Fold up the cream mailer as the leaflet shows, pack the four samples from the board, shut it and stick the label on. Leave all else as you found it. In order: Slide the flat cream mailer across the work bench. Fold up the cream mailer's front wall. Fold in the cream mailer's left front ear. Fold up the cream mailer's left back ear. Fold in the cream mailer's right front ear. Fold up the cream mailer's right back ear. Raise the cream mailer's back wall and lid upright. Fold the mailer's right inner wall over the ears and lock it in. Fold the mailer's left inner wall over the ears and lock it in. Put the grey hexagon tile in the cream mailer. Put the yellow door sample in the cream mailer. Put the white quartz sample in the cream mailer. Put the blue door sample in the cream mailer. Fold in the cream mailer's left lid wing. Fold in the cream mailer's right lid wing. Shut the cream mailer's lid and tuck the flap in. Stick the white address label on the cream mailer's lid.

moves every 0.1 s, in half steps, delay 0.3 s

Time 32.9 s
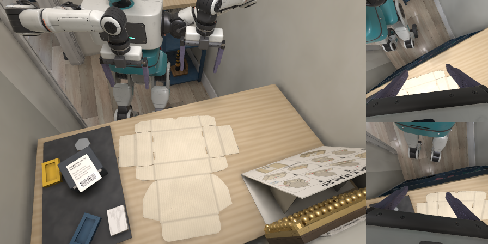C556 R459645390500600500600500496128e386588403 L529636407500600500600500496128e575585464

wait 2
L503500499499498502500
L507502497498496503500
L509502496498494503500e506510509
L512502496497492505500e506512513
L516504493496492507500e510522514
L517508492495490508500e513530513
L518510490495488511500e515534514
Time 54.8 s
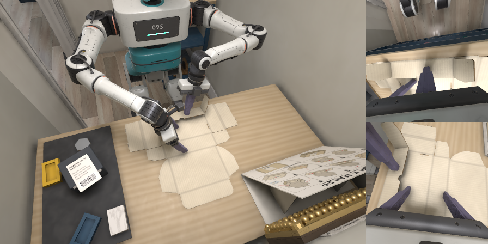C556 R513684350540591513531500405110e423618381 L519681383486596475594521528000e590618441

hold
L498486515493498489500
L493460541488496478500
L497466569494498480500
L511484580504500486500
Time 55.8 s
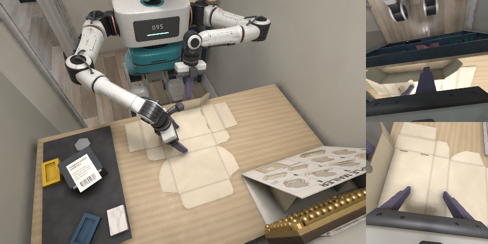C556 R513684350540591513531500405110e423618381 L523675402502596471595507529000e592610444

L564508493505500510500
L554504470505500515500
L549502455505500515500
L537502448508502514500
L522504445510502514500
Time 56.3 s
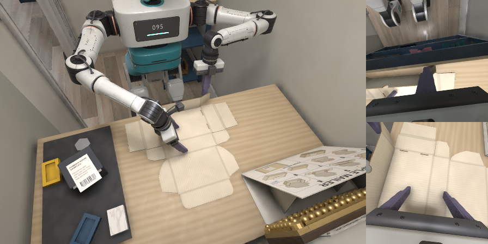C556 R513684350540591513531500405110e423618381 L543677408498597475595509529000e606614465

L505504442512502515500
L491502438512504515500
L474504439514504511500e469494436
L460504447517504511500
L453508459519504507500
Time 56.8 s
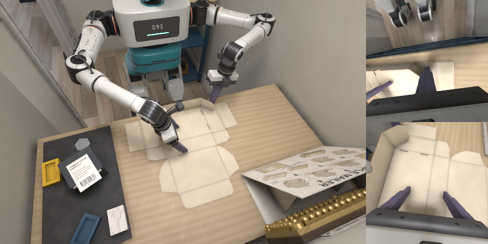C556 R513684350540591513531500405110e423618381 L549677394483597484594521528000e606617465

L452518475520504503500
L450522490517504499500
L448520500515502498500
L456516510513500499500
L467514515508500498500
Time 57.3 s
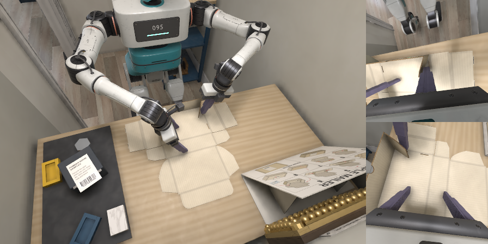C556 R513684350540591513531500405110e423618381 L537679384477597503593522528000e595617446

L480512513
L488508509503502499500
L496506502
L499504497502500501500
L502504497
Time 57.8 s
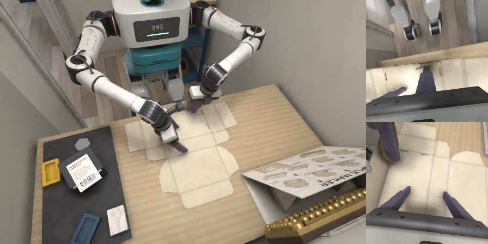C556 R513684350540591513531500405110e423618381 L527682388479597511594517529000e588618439

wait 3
L502504497
L502506497
hold
hold
L502504497
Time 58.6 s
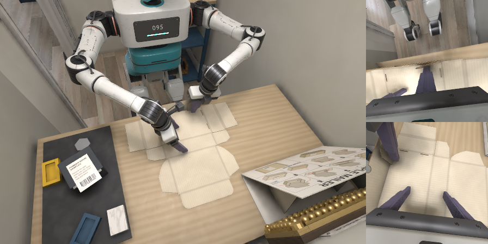C556 R513684350540591513531500405110e423618381 L527682388479597511594517529000e588618439

hold
L514486490497500501500
L534452479490498501500
L546432472485498493500
L547434473486498484500
L556458471490500482500
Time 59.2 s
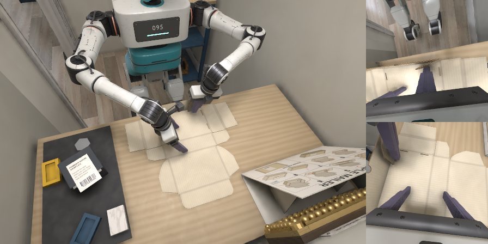C556 R513684350540591513531500405110e423618381 L529680387479597509594518529000e589618439

L579496467493502484500e507482511
L592522466499504487500
L596530463500506488500
L588538458501506491500
L575544448500506493500
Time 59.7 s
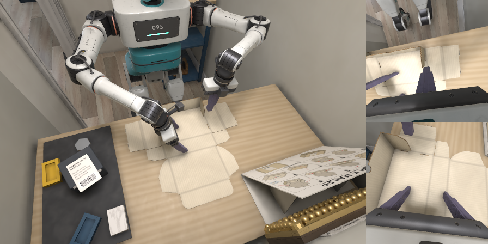C556 R513684350540591513531500405110e423618381 L546669380491600499596509527000e591610443

L564552439501506494500
L558556433501506494500
L543550447500506496500
L518538471
L499526487
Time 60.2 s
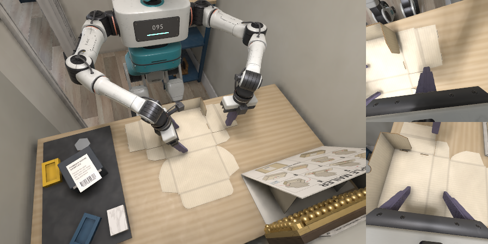C556 R513684350540591513531500405110e423618381 L568679366498600500598502521000e588614440

L490514494
L486506492
L484506492
L488504493494500501500
L490498494484500507500
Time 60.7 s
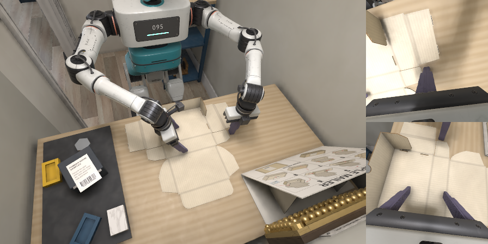C556 R513684350540591513531500405110e423618381 L571686361500600500598500519000e583618435

L490494494475498513500
L488490493472494518500
L487492494476492520500
L485494493481492519500
L485496493487494518500
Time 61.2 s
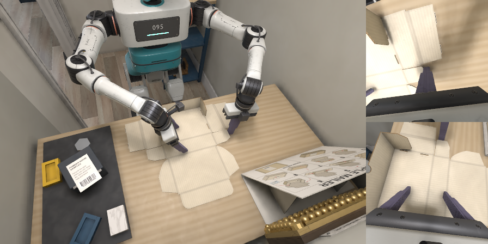C556 R513684350540591513531500405110e423618381 L569684361496599486598507521000e590618440

L484498492488496519500
L484498492488496523500
L479496492488494530500
L478500491489496536500
L473502490490500539500
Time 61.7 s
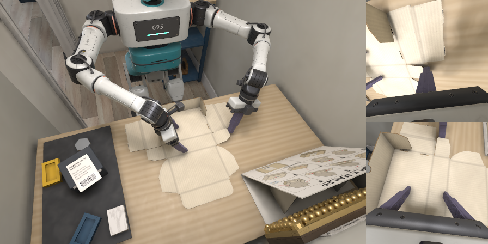C556 R513684350540591513531500405110e423618381 L568682361482594470593526526000e599621452

L470502488490502539500
L464504487492504540500
L471498486494502532500
L475480487497502520500
L466470486504504505500e490480478
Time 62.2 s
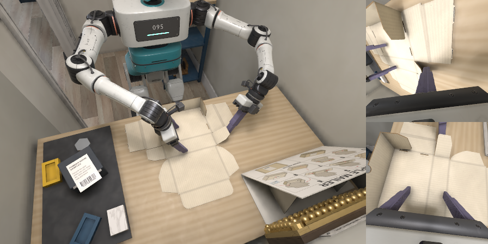C556 R513684350540591513531500405110e423618381 L564681359455580461579556524000e603628459

L457472482509504489500
L451482481514506478500
L449496480518506471500
L453510480520504468500
L458524484518502467500
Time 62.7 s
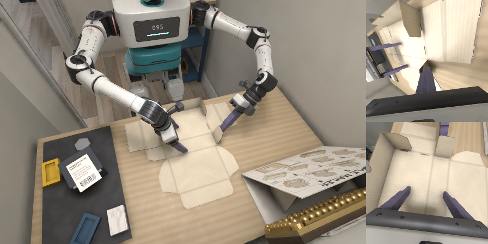C556 R513684350540591513531500405110e423618381 L553675356449578465576560523000e601628455

L466532486517502468500
L477536488517502468500
L486532492515502472500
L493528493512500477500
L499522494510500480500
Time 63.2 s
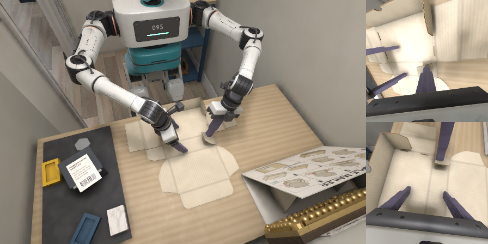C556 R513684350540591513531500405110e423618381 L542679353475595482591529528000e586619437

L500516496507500485500
L500510496504500490500
hold
hold
L514468504499500506500
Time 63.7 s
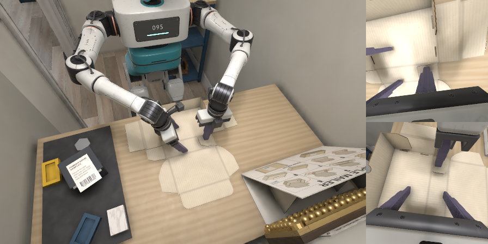C556 R513684350540591513531500405110e423618381 L540683352494599491595508529000e572616428

R499538502 L523428512495500508540
R499512506499502502500 L520412522496500500540
R495480508499504502460 L502420534497500489540
R475452510494498501460 L488450561498500485540
R454432506490488501460 L484482579498500485540
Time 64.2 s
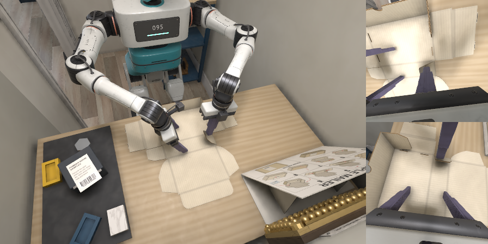C556 R513684350539591513531500405110e423618381 L543673354493599489595510529000e576612430

R449442506485476502500 L488500554499500490540e521482523
R455454505479466503460 L494510517501500498540e506492506
R460462508475460506460 L498542503502500501540
R460466515474458507460 L501576503503500499530
R461472525474458507460 L499588502501500498500
